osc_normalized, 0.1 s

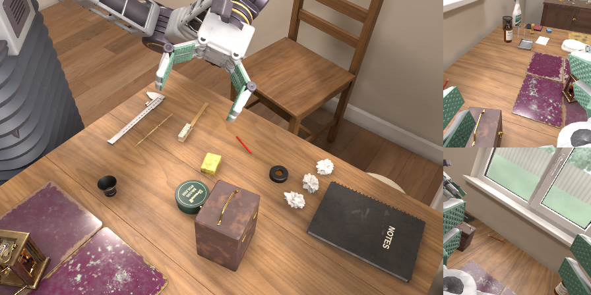R 451 59 494, 39 92 -7, 91 -38 17, 112. L 417 549 321, 82 -45 -36, -34 -88 32, 112. Camera 857 536 708, -66 8 -75, 11 99 1

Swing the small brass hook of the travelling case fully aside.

[0.000, 0.000, 0.000, 0.000, 0.000, 0.000, -1.00, 0.010, -0.023, -0.044, 0.091, 0.078, 0.009, -1.00]
